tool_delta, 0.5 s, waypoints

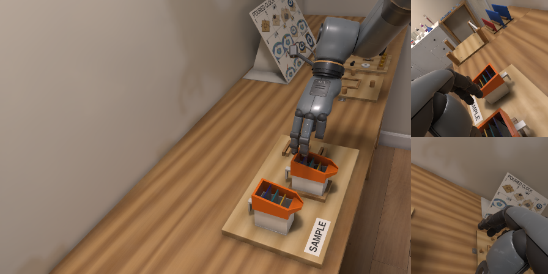R 439 346 884, 0 100 0, -61 0 79, 96, tips 17 -13 122, 29 106 124, 6 107 125, -18 107 121. L 175 470 660, -2 100 2, 49 -1 87, 78, tips 17 1 123, 28 -94 125, 6 -94 125, -13 -40 67. Camera 1436, -6 56 83, 99 11 0

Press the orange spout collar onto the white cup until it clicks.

R500500500 L502499467500500500499t500500500i500500500m500500500r500500500
